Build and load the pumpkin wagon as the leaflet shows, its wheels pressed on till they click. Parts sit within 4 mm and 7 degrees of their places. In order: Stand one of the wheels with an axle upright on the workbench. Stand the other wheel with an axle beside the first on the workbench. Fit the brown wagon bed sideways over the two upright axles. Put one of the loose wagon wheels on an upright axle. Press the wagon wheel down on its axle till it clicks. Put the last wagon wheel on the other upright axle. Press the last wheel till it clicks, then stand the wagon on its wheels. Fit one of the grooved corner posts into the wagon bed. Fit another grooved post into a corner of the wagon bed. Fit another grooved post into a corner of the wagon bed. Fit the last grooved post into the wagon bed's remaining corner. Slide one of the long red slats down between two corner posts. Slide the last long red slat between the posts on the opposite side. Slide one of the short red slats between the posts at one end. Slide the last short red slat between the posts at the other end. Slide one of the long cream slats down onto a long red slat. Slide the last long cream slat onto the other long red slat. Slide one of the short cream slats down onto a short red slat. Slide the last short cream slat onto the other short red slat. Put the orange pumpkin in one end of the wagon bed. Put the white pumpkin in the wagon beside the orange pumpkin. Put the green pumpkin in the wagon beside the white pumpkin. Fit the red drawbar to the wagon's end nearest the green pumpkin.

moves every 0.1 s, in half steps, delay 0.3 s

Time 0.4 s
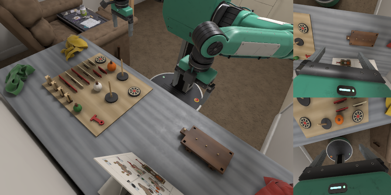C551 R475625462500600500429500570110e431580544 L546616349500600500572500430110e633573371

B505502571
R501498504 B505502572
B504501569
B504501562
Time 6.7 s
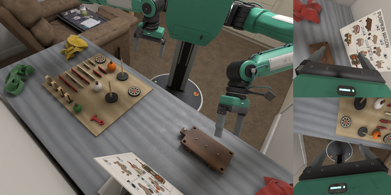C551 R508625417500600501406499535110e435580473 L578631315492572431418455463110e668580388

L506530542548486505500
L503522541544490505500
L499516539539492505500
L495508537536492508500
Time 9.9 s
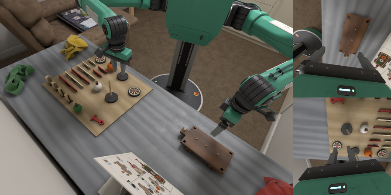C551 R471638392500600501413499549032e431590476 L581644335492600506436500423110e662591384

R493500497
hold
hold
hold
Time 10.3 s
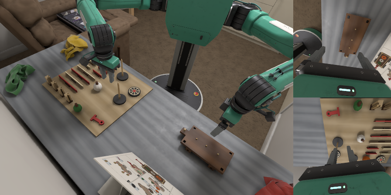C551 R463641387500600500414499552032e432591475 L581644335492600506436500423110e662591384

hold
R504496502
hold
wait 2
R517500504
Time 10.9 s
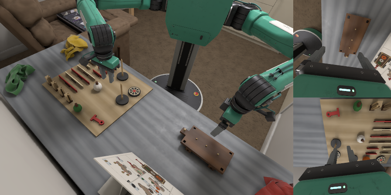C551 R463641387499600500415499552032e432591475 L581644335492600506436500423110e662591384

R537500505500502500500
R554502506
R559502507500502500500
R550502508501502497500
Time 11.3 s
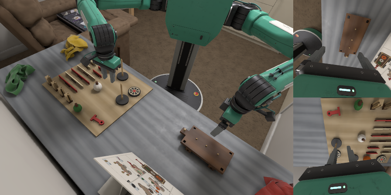C551 R465641387499600500415499552032e432591474 L581644335492600506436500423110e662591384

R535502506501502497500
R519500504500502500500
hold
hold
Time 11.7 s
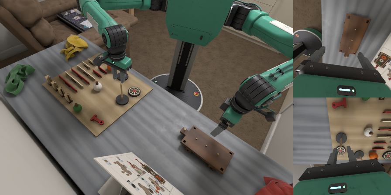C551 R476642388500600500416500554032e434591471 L581644335492600506436500423110e662591384

hold
hold
R498516501
R498536501e501510497
R498546501
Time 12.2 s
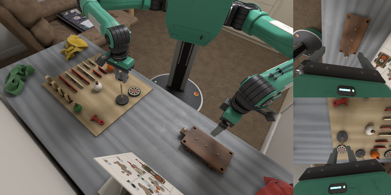C551 R478642388500600500416500554032e434591470 L581644335492600506436500423110e662591384

R498546501
R501544502
R501536502
R500520500
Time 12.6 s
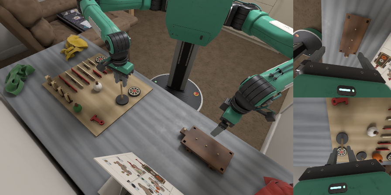C551 R477651388500600500416500554032e434594470 L581644335492600506436500423110e662591384

hold
R501498502
R502498503500500500468
hold
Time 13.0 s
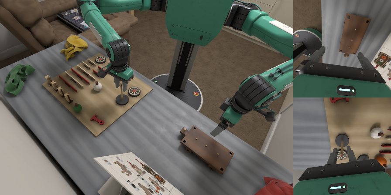C551 R477656388500600500416500554032e434597470 L581644335492600506436500423110e662591384

hold
hold
hold
hold
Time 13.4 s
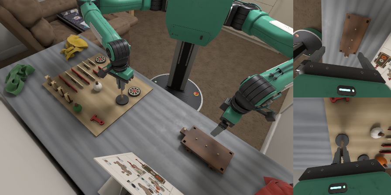C551 R477656388500600500416499554007e434597470 L581644335492600506436500423110e662591384

R507472500
R523450499
R561456494
R593478490
R610492486
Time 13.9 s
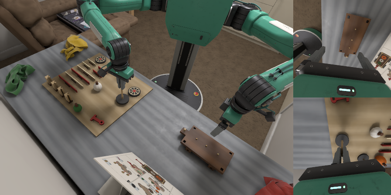C551 R478652388500600500416500554007e434596470 L581644335492600506436500423110e662591384

R613496486
R613498486e555494438
R611498488e561494436
R611498488e565496439
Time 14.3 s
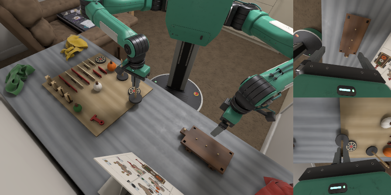C551 R500648385499600501416499554007e443593458 L581644335492600506436500423110e662591384

R611500488e567498442 L499498503
R610498486
R610498486
R608506487
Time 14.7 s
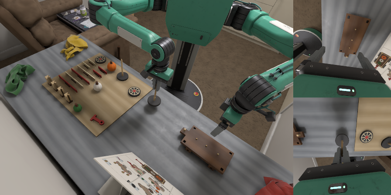C551 R524648381499600500416499554007e457592445 L581644335492600506436500423110e662591384

R598514489
R562526493
R525534498
R504524502
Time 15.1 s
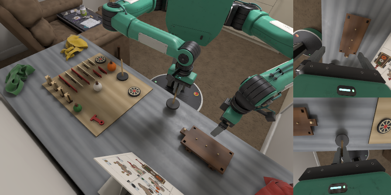C551 R546650378499600500416499554007e473592434 L581644335492600506436500423110e662591384

R498508504
hold
R499498503
hold
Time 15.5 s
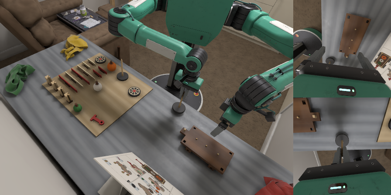C551 R550655377500600500416500554007e476595433 L581644335492600506436500423110e662591384

hold
R497498502
R495498503
hold
hold
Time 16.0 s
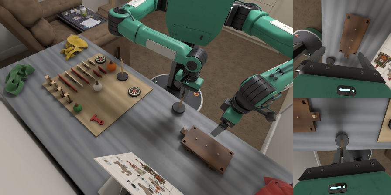C551 R550655377499600500416500554007e476595433 L581644335492600506436500423110e662591384

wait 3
R499498503
hold
hold
R499504503
R500510504
R500514504
R500512504
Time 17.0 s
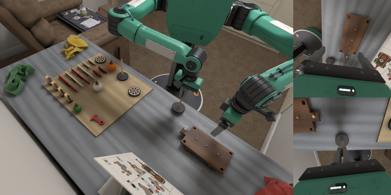C551 R550655377499600500416500554007e475595433 L581644335492600506436500423110e662591384

hold
hold
R498500504
hold
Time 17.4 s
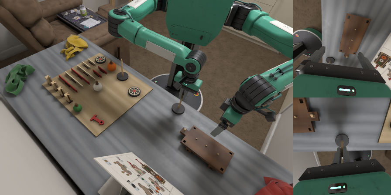C551 R550658378499600500416500554007e475596433 L581644335492600506436500423110e662591384

R499500503501498497517
hold
R499500503500500500500
hold
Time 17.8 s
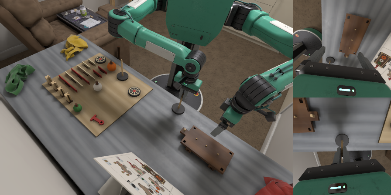C551 R550658378500600500416500554007e475596433 L581644335492600506436500423110e662591384

hold
hold
R497468502
R495440503
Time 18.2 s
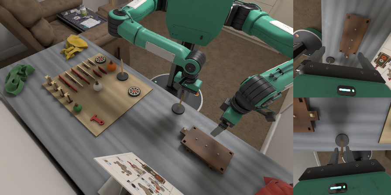C551 R550658378500600500416500554024e475597433 L581644335492600506436500423110e662591384

R483426514
R464434528
R437458546
R415482560500500500508
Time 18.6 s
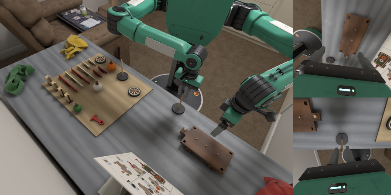C551 R549648379500600500416500554024e474592434 L581644335492600506436500423110e662591384

R407496565e413498561
R406496568e414496570
R409496569
R408498567
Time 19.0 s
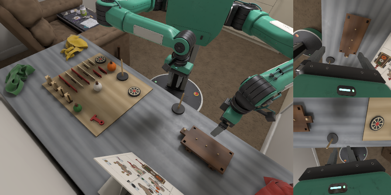C551 R533643389500600499416500554032e458589445 L581644335492600506436500423110e662591384

R407498565
R406498568
R408498567
R408498567e442504597
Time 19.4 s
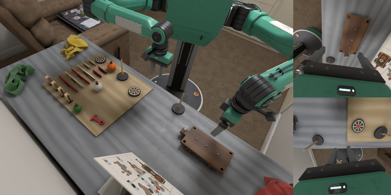C551 R513643403500600499416501554032e441590462 L581644335492600506436500423110e662591384

R408498567
R409498566
R410498563
R415496560
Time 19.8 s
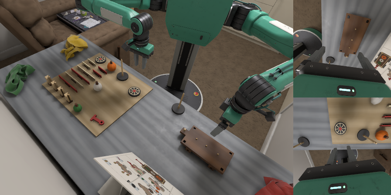C551 R494642417500600500416501554032e428591483 L581644335492600506436500423110e662591384

R433498551
R455498537
R478498517
R493498504
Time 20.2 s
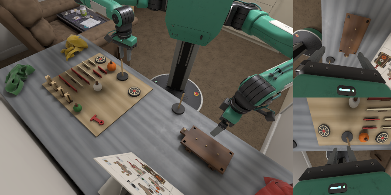C551 R476642430501600500416501554032e421594504 L581644336492600506436500423110e662591384

hold
hold
hold
hold
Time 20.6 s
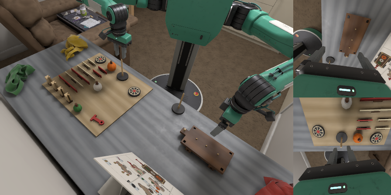C551 R473642432500600500416500554032e420595508 L581644335492600506436500423110e662591384

R504498502
hold
hold
R503498501
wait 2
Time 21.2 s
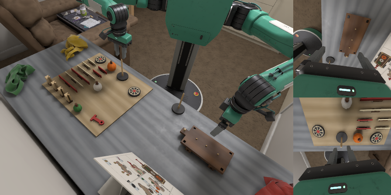C551 R473642432500600500416500554032e420595507 L581644335492600506436500423110e662591384

R501516502e501500497
R503534501e499506498
R503544501e500514496
R504544500e500516493
R503542501e502516492
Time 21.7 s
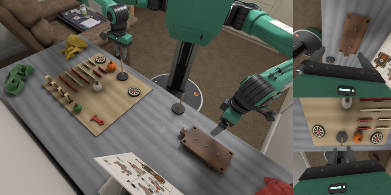C551 R474644432500600500416500554032e420595507 L581644335492600506436500423110e662591384

R503534501e500514496
R503518501e501504494
R501506502e501498497
Re501500497
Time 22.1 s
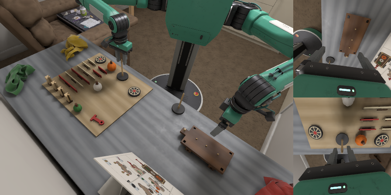C551 R474653431500600500416500554032e420598507 L581644335492600506436500423110e662591384

R501496502498500501468
hold
R501498502500500500500
hold
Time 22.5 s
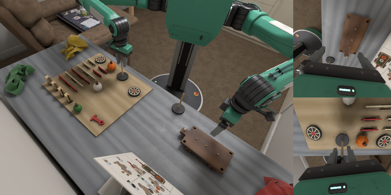C551 R474656431500600500416500554032e420598507 L581644335492600506436500423110e662591384

hold
hold
R506476498
R515454490
